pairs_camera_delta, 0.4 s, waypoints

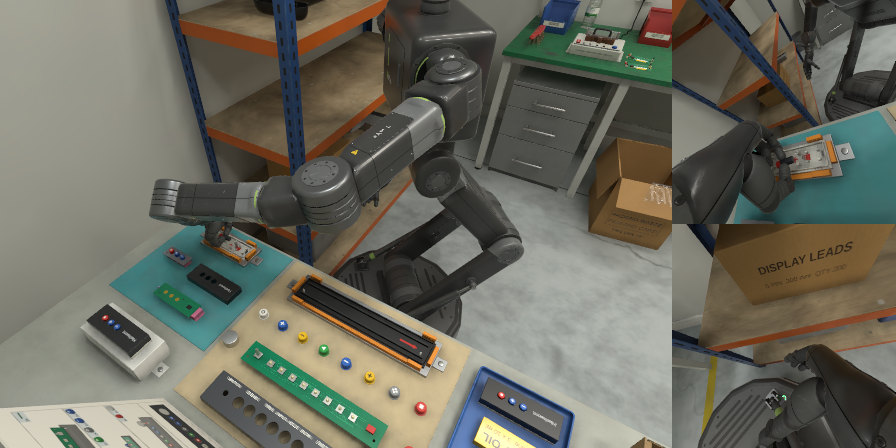R 122 -80 1547, -28 96 -6, -50 -10 86, 96, tips 15 -12 123, 21 106 124, 4 106 125, -13 107 122, -28 104 102. L -262 37 934, 0 74 67, -23 66 -72, 0, tips 18 -36 105, 19 -57 107, 6 -45 64, -10 -42 58, -22 -41 52. Base. Camera 1502, -1 -73 -68

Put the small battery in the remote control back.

R: position x=+0 y=+0 z=+0 thumb thumb_x=+0 thumb_y=+0 thumb_z=+0 | L: position x=+35 y=+15 z=+5 rotation rx=+0.3 ry=+11.3 rz=+9.9 thumb thumb_x=+0 thumb_y=-2 thumb_z=-1 index index_x=+0 index_y=+3 index_z=-1 middle middle_x=+0 middle_y=+1 middle_z=+1 ring ring_x=+0 ring_y=+1 ring_z=+1 little little_x=+0 little_y=+0 little_z=+0 | base forward=+0 left=+0 turn_left=+0.0
